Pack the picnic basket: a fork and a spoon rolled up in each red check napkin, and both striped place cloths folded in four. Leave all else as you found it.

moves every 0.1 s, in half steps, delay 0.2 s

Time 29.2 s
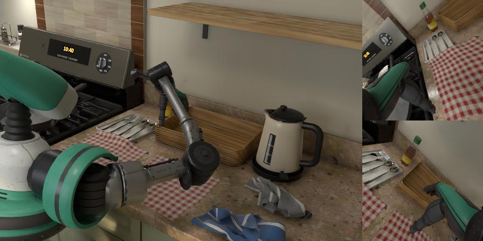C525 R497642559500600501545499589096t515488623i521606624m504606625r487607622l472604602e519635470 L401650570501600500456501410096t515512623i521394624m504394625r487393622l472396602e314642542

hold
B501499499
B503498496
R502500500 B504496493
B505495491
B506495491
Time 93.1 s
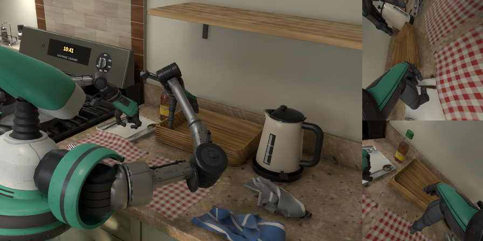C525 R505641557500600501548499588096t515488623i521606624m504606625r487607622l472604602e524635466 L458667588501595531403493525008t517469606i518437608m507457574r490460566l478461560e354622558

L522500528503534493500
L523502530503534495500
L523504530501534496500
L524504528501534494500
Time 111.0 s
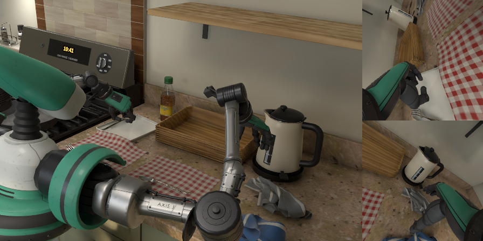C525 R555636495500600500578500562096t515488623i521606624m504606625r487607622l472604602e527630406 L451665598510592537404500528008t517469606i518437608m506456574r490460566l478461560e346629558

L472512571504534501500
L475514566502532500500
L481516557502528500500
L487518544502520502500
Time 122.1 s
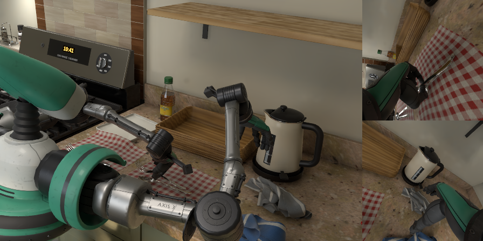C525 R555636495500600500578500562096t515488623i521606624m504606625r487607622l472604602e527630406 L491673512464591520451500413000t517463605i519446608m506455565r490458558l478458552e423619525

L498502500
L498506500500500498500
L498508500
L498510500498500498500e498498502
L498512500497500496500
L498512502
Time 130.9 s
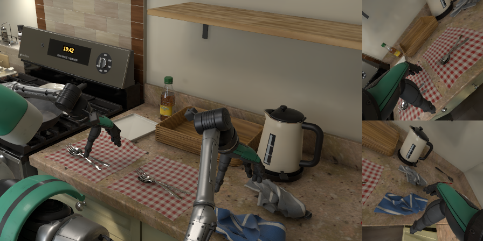C525 R542636452500600500583500556096t515488623i521606624m504606625r487607622l472604602e507630366 L446651515495600505430500429096t515512623i521394624m504394625r487393622l472396602e352613528

R493504506t500502501i500498501m500497500r500497500l500498501 L502502500t500497501i500503501m500503500r500502500l500501501
R484510510500494500500t500505501m500499500 L505504497t500498501
R477514515500490502500t500502501m500498500r500498500l500499500 L507506496498500498500t500496501i500504501m500503500
R471518518500488502500t500503501i500497501r500497500l500498501 L509508496t500494501m500501500r500504500l500503502
R468522521502486502500t500509502i500494501m500497500r500495500l500496502 L511508496497498496500t500489502i500505501m500502500r500506500l500505502
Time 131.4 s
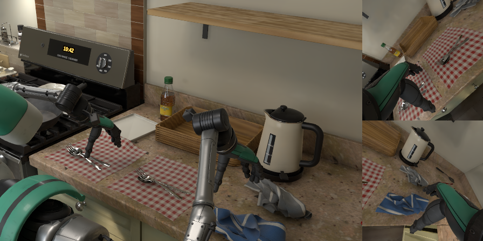C525 R540637454500600500581500558096t515490624i521604625m504604625r488604622l472603603e507630366 L447651515495600505429500429096t515511623i521396625m504396625r488395622l472396603e353613528

R464524524502484502500t500502500i500497500r500498500l500501500 L513510495t500496500i500503500m500505500r500503500l500503502
R464522524500486502500t500502500i500496500m500495500r500495500l500498501 L513510495497500496500t500494502i500504501m500503501r500505500l500504502
R464522524500486502500t500501499i500497499m500495500r500495500l500496502 L513510495t500504499i500500499m500502500r500501500
R464524524502484502500t500503500i500496500m500495500l501493503 L511510496498498498500t500499499i500503499m500505500r500504500l500501501
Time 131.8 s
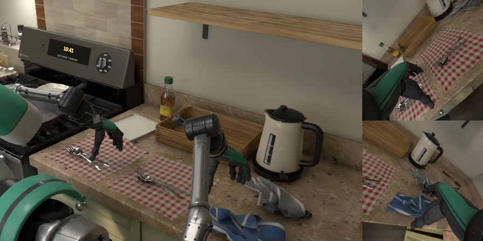C525 R533641458499600501575500566088t515497625i521599626m504602625r488600622l472600604e506630365 L450653514497600503430500428087t515502625i521402626m504399625r488400622l472401605e354614528

R464524524502484502500t500503500i500496500m500495500r500496500 L511510496497498496500t500498498r500504500l500502501
R464522522502486502500t500504500i500495500m500495500r500495500l500495502 L513508493t500497499i500505500m500505500l501503501
R464522524500486502500i500495500m500495500r500495500 L513508493t500496500i500506500m500505500r500504500l501505502
R466524523500486502500t500503500i500495500m500495500r500495500l500495502 L513510495498500498500t500495500i500506500m500505500r500504500l500503501
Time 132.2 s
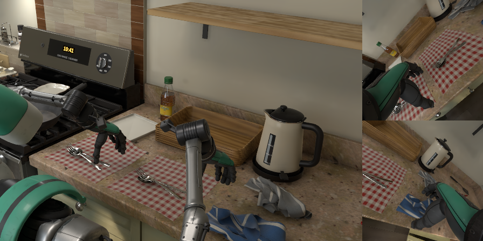C525 R526647464498600501567500574082t515498625i521594625m504596625r488595622l472595607e507630366 L452655513498600501431500428081t515501625i521405625m504405625r488404622l472404606e356615528

R466524523502484502500t500503500i500495500m500495500r500495500 L512510498497498496500t500495500i500505500m500505500r500504500l500505502
R464522524502484500500t500506500i500495500m500495500r500495500l500495501 L511510496497498496500t500495500i500506500m500505500r500504500l500506501
R464522524500486500500t500503500i500495500m500495500r500495500l500496500 L513508493t500495500m500505500r500504500l500506501
R464522524500486502500t500505500i500495500m500495500r500495500l500495500 L513510493497500496500t500495500i500506500m500505500r500504500l500504500
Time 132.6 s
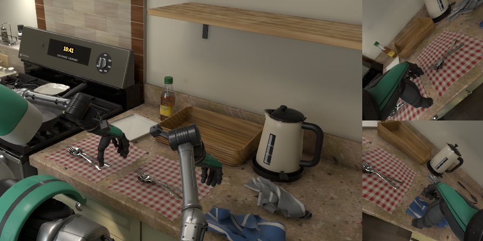C525 R518652469497600502559500581071t515503625i521588625m504589625r488588622l472590609e508632367 L455658512500600500431500428069t515495624i521412625m504411625r488409622l472409608e359616528

R466524523502484502500i500496500m500495500r500496500 L513510495t500496500m500505500r500505500l500503500
R464524524502484502500t500505500i500495500m500495500r500495500l500495500 L511510496497498496500t500496500i501505500m500505500r500505500l500504500
R466524521500486502500i500496500m500495500r500496500 L511510496t500496500m500505500r500505500l500504500
R469524519500488502500t500505500i500495500m500495500r500495500l500495500 L509512496t500496500i500505500m500505500r500505500l500504500
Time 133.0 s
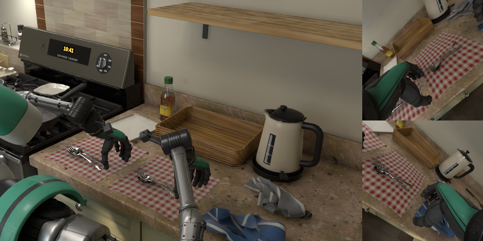C525 R511657474496600502549500587059t515508625i521582625m504583625r488582622l472584609e509634371 L458660510502600498431500428057t515490624i520419625m504417625r488415622l473416609e361618528

R477526515500490502500m500495500 L507518496500500498500t500496500m500505500r500505500l500503500
R484528511502494500500t500504500i500496500m500495500r500496500l500497500 L505524497t500496500i500504500m500505500r500505500l500504500e500508502
R491530506502496500500t500504500m500497500 L504528497t500496500r500505500e500508502
R494532501t500505500i500497500m500498500r500498500l500498500 L502530500t500496500i500502500m500503500r500504500l500503500e500510502
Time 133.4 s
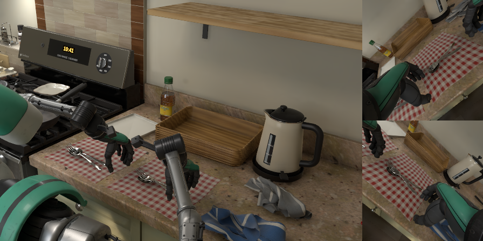C525 R504662479495600502541501591048t515513625i521576625m504577625r488577622l472578609e510636374 L460663510503600497432500427047t515485624i521424625m504423625r488421622l472421609e363619528

R498530498t500505500 L500530500498500500500t500498500m500501500e498512502
R500526500t500507499i500496500m500498500r500499500l500498500 L500524500t500492499i500504500m500503500r500502500
R500518500t500512498i500493499m500496499 L498518500t500499500i500499500m499500500
R500510500t500501500i500501500m500499500 L498512498t500494499i500503500m500502500
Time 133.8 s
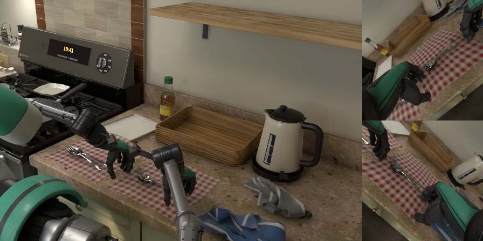C525 R503669479495600502539500592040t515518625i521573625m504573625r488574622l472576609e510636373 L461669509504600497432500427039t515481624i521427625m504427625r488426622l472425609e363622529

Ri500503500 Lt500502500i500499500m500499500
L500500500
R500500498
hold
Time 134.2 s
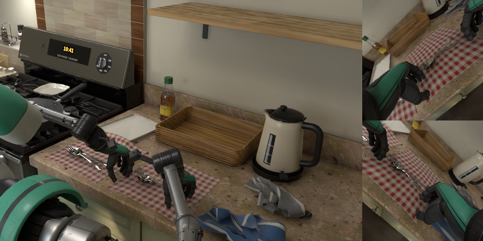C525 R503672480495600502539500592033t515523624i521571625m504571625r488573622l472575609e509637372 L461672509504600496432500427032t515476624i521429625m504429625r488427622l472425609e363623529

R500500500
R500502500 L500502500
R500506500 L500504500502500500500
R500510500 L500510500
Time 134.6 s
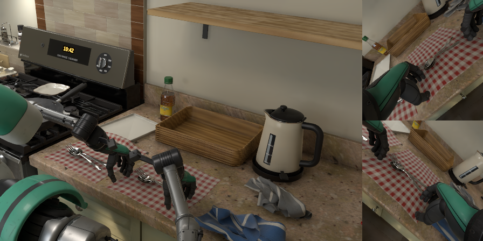C525 R503672479495600502539500592035t515522625i521572625m504572625r488573622l472575609e509637372 L461672509504600496432500427036t515479624i521428625m504427625r488427622l472425609e363623529

R498514502502500500500 L500514500502500498500
R498518502 L500518502
R500520500502500500500 L500518502502500498500
R500518500502500500500 L500518500
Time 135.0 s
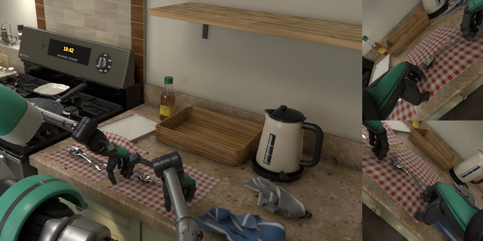C525 R503675480495600503539499592035t515522625i521572625m504572625r488573622l472575609e509637372 L461674510505600497432501427036t515479624i521428625m504427625r488427622l472425609e363624529

R500516500 L500516500
R500512500502500500500 L500512500
R500510500 L500508502
R500510500m500501500 L500508500
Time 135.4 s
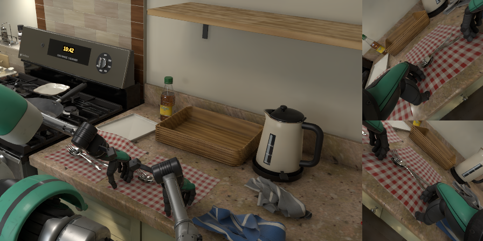C525 R503678480496600504539498592036t515521625i521572625m504572625r488573622l472575609e509637371 L461678510505600498432502427036t515479624i521428625m504428625r488427622l472425609e363626529

R500510500 Lr500501500l500502500
L500508500500500500500t500495500i500502500m500501500r500505500l500506500
Rt500499500 Lt500492499i500504500m500502500
L500508502
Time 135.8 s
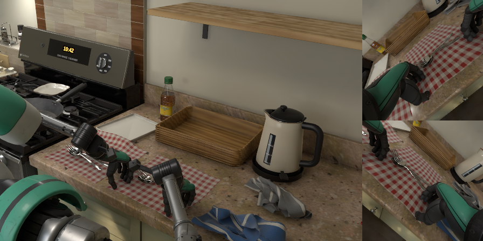C525 R503678480496600505539497592035t515522624i521572625m504572625r488573622l472575609e509637371 L461678510506600498432503427036t515479624i521428625m504427625r488428622l472426609e363626529

Lm500502500r500502500l500502500
R500510500m499501501 Lt500499500m500502500r500503500l500502500
Rt499499500 Lt500501501l500502500
Lt500503501
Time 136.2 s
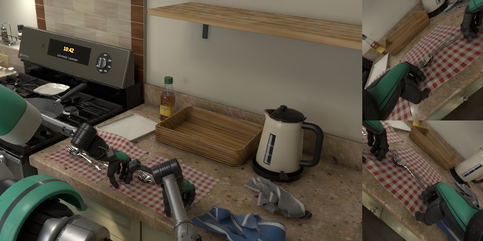C525 R503678480496600504539497592036t515521624i521572625m504572625r488573622l472575609e509637371 L461678510506600498432503427026t515471623i521432625m504430624r488433622l472431609e363627529

Rm500501501 Ll500501500
R502508500t500501501i500499500m500499501r500498500l500499500 Lr500501500l500501500
R502506502t501505500i500497500m500499500r500494500l500495500 L500504502t499504501i500499500m500500501r500499500l500499500
Rt501512498i500494499m500497499l500494500 Lm500498501r500496500l500496500
R503506504t502522494i500489497m501494498r500495500l500495500 L503504504t499505501m500500501r500495500l500495500
Rt502525492i500487497m501492498r500497500l500497500 Lt499502501i500502500m500502501r500499500l500499500
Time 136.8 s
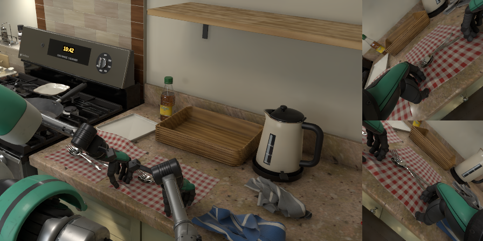C525 R503678480496600505539497592034t515522624i521571625m504571625r488571622l472573609e509637371 L461678510506600498432503427026t516472623i521432625m504431625r488435622l472433609e363627529

R501502504i500490498m500493499r500497500l500497500 L503504504t500496500m500501500r500504500l501504500
R501500504t501509497i500493499m500495500r500496500l501496500 Lt501486497i500507499m500502499
R503500504t500503500m500496500r500496500l501495500 L503506504t502476493i499512497m500505498r500504500l500504500
R503500504t500502500r500495500l500495500 Lt502475491i499513496m500507498l500503500
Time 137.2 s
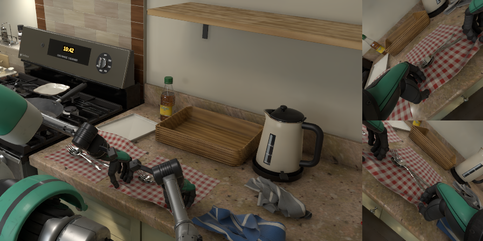C525 R503679481496600504539498592000t517546618i521559623m504564623r488565622l472567609e509638372 L462678511506600498432503427026t515473624i521432625m504432625r488433622l472431610e363626529

R501500504t500501501m500497501r500496500l500496500 L503502504t502483493i500510497m500507499r500503500l500503500
R501500504i499495499r500497500l500497500 L503502504t501488495i500509497m500505499r500503500l500503500
R503502504r500498500 Li500510497m500504499r500503500l500503500
R503502504t501506498i500493498m500497499r500497500l500498500 L503502504t501488495i499511497m500504500r500503500l500503500
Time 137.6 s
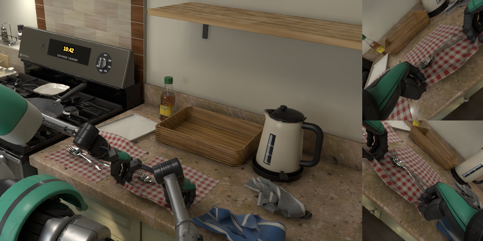C525 R504679482496600504539498592000t516545619i521559623m504560623r488560622l472561609e509638372 L462679511506600498432503427000t516454619i521440623m505439623r488437622l472436610e363627529

Ri500492498l500498500 L503502504t502488494i499512496m500503500r500503500l500503500
R501502504t501510496i500491497m500497499l500498500 L503502504t502487494i499513496m500503500
R501502504t502515493i499488496m500496499r500499500 L503502504t502485493i500514495m500503499r500502500l500502500
R501502504t502516492i499487495m500496499r500499500l500499500 L503502504m500503499l500502500
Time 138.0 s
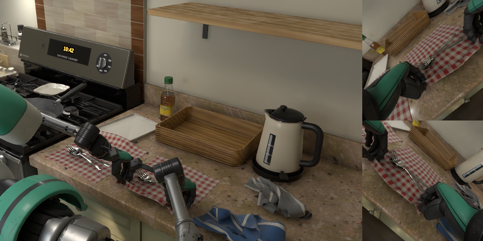C525 R504679482496600504539498592000t516545620i521558624m504557623r488556622l472559609e510638373 L463679512506600498432503427000t516453619i520440624m505443623r488441622l472439610e364627529

R503502504t502517492m500496499r500499500l500499500 L503502504t502484492i500515495m500503499r500502500l500502500
R503502505t502518492i499486495m500496499r500498500l500498500 L503502504m500503499
Rt503518491m500495498 Lt501484492r500502500l500501500
Rt503519491i499484494r500498500l500498500 Lt502483492i498516494m500503499l500501500
